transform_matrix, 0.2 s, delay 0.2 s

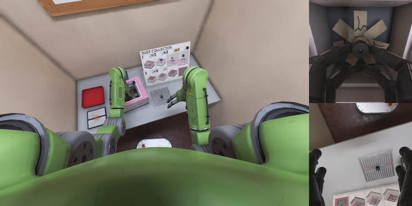R 347 -175 1032, 0 0 -100, 0 100 0, 126, tips 18 -74 147, 18 74 147, -18 74 147, -18 -74 147. L 512 199 876, 0 0 -100, -94 -34 0, 25, tips 18 20 146, 18 -21 147, -18 -6 142, -18 7 143. Base. Camera 93 -3 1616, 41 -2 -91, -5 -100 0
right matrix: -1.000 0.000 -0.001 0.347 0.000 1.000 0.000 -0.175 0.001 0.000 -1.000 1.032; gripper: 0.126; thumb: 0.018 -0.074 0.147; index: 0.018 0.074 0.147; middle: -0.018 0.074 0.147; ring: -0.018 -0.074 0.147
left matrix: 0.345 -0.939 -0.003 0.512 -0.939 -0.345 0.002 0.199 -0.003 0.002 -1.000 0.876; gripper: 0.025; thumb: 0.018 0.020 0.146; index: 0.018 -0.021 0.147; middle: -0.018 -0.006 0.142; ring: -0.018 0.007 0.143
base: 0.000 0.000 0.000

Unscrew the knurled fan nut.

right matrix: -1.000 0.000 -0.002 0.347 0.000 1.000 -0.001 -0.175 0.002 -0.001 -1.000 1.032
left matrix: -0.124 -0.992 -0.004 0.520 -0.992 0.124 0.003 0.199 -0.003 0.004 -1.000 0.875; gripper: 0.035; thumb: 0.018 0.027 0.146; index: 0.018 -0.028 0.146; middle: -0.018 -0.019 0.144; ring: -0.018 0.020 0.144
